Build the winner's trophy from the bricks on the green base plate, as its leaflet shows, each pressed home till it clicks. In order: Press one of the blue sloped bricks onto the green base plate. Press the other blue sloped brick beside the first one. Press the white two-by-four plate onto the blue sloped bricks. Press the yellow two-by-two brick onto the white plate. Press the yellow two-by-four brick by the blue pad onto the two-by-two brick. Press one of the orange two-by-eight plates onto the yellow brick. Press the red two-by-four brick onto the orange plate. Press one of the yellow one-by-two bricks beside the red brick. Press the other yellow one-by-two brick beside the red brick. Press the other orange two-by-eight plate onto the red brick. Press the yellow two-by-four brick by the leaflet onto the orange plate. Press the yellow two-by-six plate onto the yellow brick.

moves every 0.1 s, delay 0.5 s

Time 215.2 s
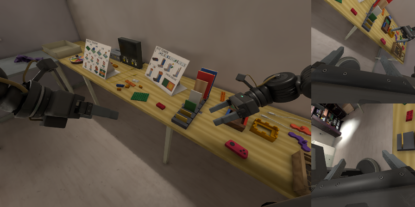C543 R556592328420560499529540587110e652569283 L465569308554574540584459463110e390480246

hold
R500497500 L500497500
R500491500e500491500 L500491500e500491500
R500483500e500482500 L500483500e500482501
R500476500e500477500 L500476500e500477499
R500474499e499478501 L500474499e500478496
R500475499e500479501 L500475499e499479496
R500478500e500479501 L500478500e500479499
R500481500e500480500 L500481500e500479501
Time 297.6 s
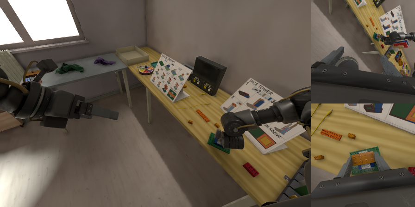C542 R603662350535575555585499447062e626568319 L465569308554574540584459463110e390480246

R501502501489500507500
R501502501488500508500
R501503501490500507500
R500504500493500505500
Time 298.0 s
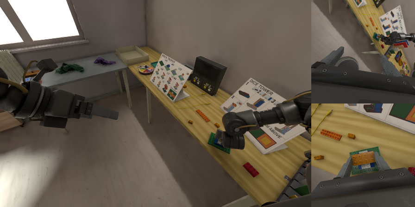C542 R604662350535576555585500447062e628569317 L465569308554574540584459463110e390480246

R500505500
R501507500498500501500
R501508499
R502509499498500501500
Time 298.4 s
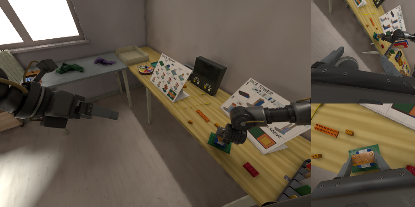C542 R604663351528586544585500447062e635566311 L465569308554574540583459463110e390480246

R502510499
hold
hold
R501506499499500501500
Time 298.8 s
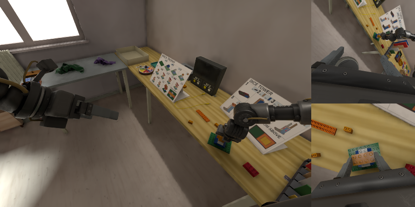C542 R604663351524589539585500447062e636565310 L465569308554574540583459463110e390480247

R500503499499500500515
R500502500
hold
hold
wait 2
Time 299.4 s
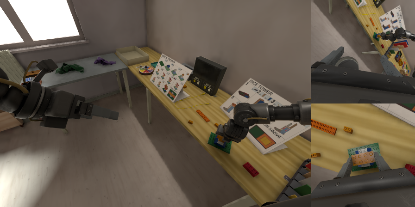C542 R605663351524589539585500447062e637565310 L465569308554574540583459463110e390480247

hold
hold
R500490499
R500481500500499500500
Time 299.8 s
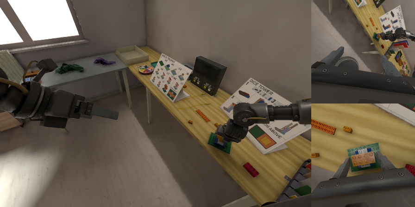C543 R604664351524589538585499447077e636565309 L465569308554574540584459463110e390480246

R498479505500494500500
R497485511500489500500
R496491521500485500500
R495495530500483500500
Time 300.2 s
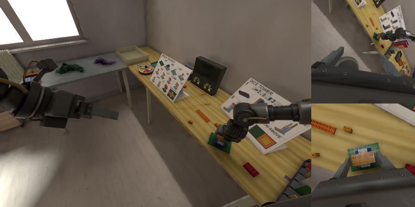C543 R604664351524589538585499447077e636565309 L465569308554574540584459463110e390480246

R493497536500482500500e500497502
R493498538500481501475e497496503
R492499540501481501500
R493500541501482500500
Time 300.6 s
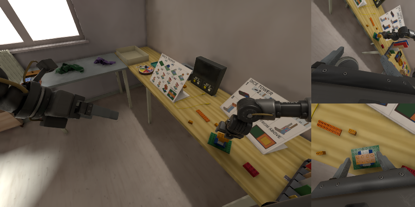C542 R604657353521589539589499454077e638562307 L465569308554574540583459463110e390480246

R493501541501482500500
R492502541500481500500
R493504539500482500500
R492506539500482501500
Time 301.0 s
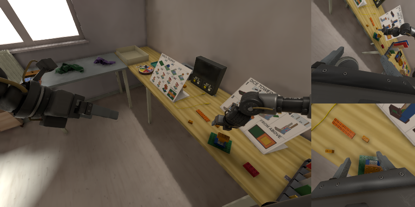C543 R601655367510590543598499478077e638560307 L465569308554574540584459463110e390480245

R493510537501481501500
R493514534501482500500
R495522526500485500500
R496527518500489500500
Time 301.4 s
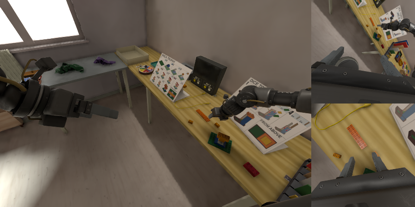C543 R598655384498589545600500505052e633561312 L465568308554574540584459463110e390480245

R499525508500493500500
R500518502
R501509499
R500503499
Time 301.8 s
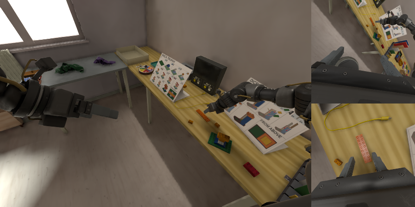C543 R595659400486589543595500531052e624565320 L465568308554574540584459463110e390480245

hold
hold
hold
R498504502
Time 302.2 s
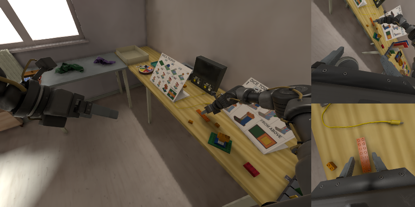C543 R594669405481589540591501542052e617572324 L465568308554574540584459463110e390480245

R497509505501501499500
R496513506
R498514505
R498512504
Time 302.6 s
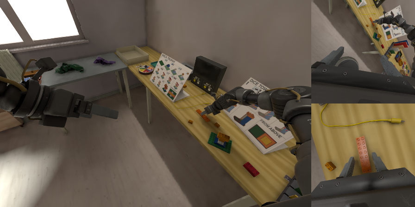C543 R594669405481589541591501542052e617573325 L465568308554574540584459463110e390480245

R499509502
R499505501
R500503500
R501501500
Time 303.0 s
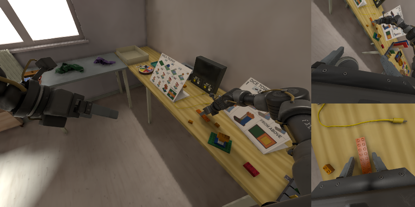C542 R593673407482589541591500541052e614575326 L465568308554574540584459463110e390480245

hold
R500500500500500500460
R500500500500500500460
R500500500500500500460
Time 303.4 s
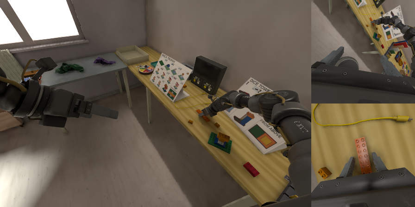C543 R592677408482589541591500541052e611579327 L465568308554574540584459463110e390480245

R500500500500500500460
R500500500500500500465
hold
hold
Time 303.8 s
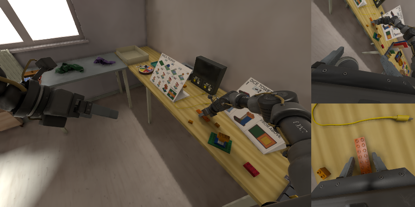C543 R593677408482589541591499541052e611579327 L465568308554574540584459463110e390480245

hold
R500490499
R500479499e508481499
R501467498500498499500
R500459494500495499500
R502458483501493498500
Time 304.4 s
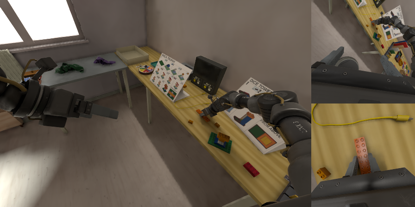C543 R593677408482589541591499541030e611579327 L465568308554574540584459463110e390480245

R505461472502490496500
R507470461502488496500
R507478453502487496500
R508487449502487496500e539493462
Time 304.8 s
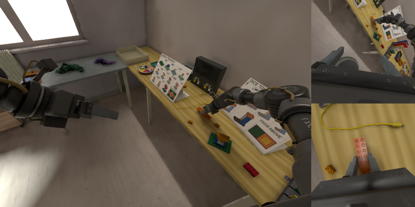C543 R593668407482589541590498543030e614573326 L465569308554574540584459463110e390480246

R508491449503487496500
R508495449503487497500
R508498449503487497500
R508500448503486497500
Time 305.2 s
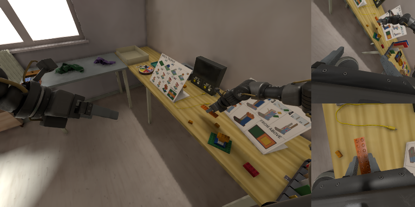C543 R595653394481589541583492555030e627560318 L465569308554574540583459463110e390480246

R507502449504486497500
R506505455504487497500
R505508465504489497500
R503511479502493498500
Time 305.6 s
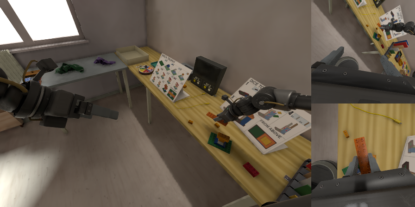C543 R598649373478588542571485569030e643558301 L465569308554574540583459463110e390480246

R501513493
R500510500
R500504501
hold
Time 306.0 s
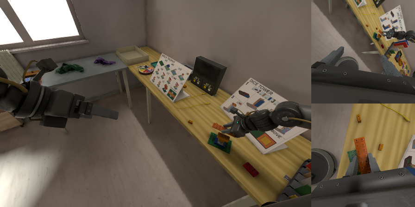C542 R601651353474587542555477580030e653561283 L465569308554574540583459463110e390480246

hold
hold
hold
hold
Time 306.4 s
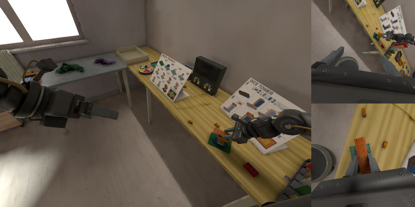C543 R602655349473587542552476582030e654562279 L465569308554574540584459463110e390480245

hold
hold
R500503500
R501506501501500501500
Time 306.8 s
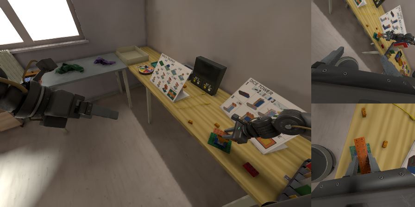C542 R602655350473587542552476582030e654562279 L465569308554574540584459463110e390480246

R501507501
R501506501
R500506501
R500506502
R499504502
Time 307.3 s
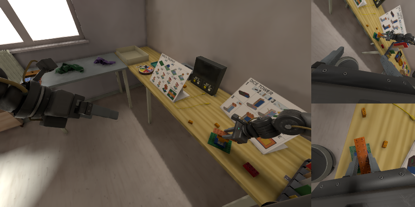C542 R602655350473587542552476582030e654562279 L465569308554574540584459463110e390480246

hold
R501501500
R503502499
R502502501
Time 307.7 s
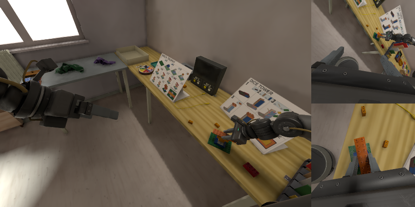C543 R602658350473586543552476582030e654563280 L465569308554574540584459463110e390480246

R500501502499500500500
R500502502496500501500
R501502501492500504500
R501503501489500507500
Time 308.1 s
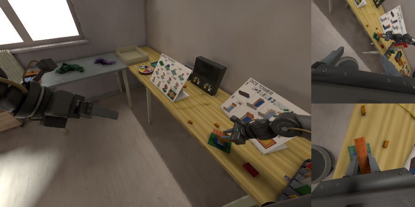C542 R602659351473586543552476582030e654563281 L465569308554574540584459463110e390480246

R501503501487500508500
R501504500489500506500
R501506499493500503500
R502509499496500501500
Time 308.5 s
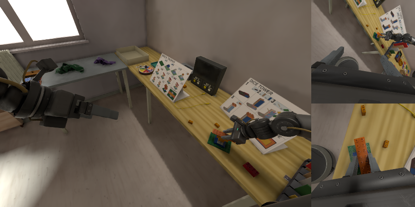C542 R602659351472587541552478583030e653563282 L465569308554574540584459463110e390480246

R502513498497500499500
R503516497497500498500
R504516497
R504517497
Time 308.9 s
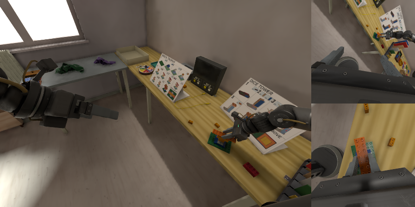C542 R603659351462589527553497585030e652562286 L465569308554574540584459463110e390480246

R504517497496500498500
hold
hold
hold
